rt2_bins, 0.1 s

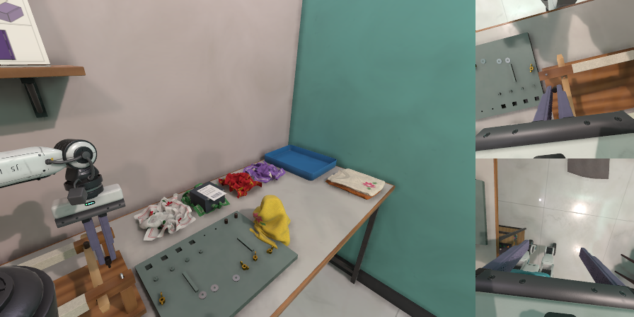R 416 -145 416, 0 0 -100, 0 -100 0, 128. L 150 575 179, -2 -15 -99, -100 10 1, 12. Base. Head 49 24. Camera 131 69 615, 60 69 -41, 75 -66 0

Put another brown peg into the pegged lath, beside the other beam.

0 128 128 128 128 128 128 0 122 127 129 127 127 120 255 128 128 128 128 128
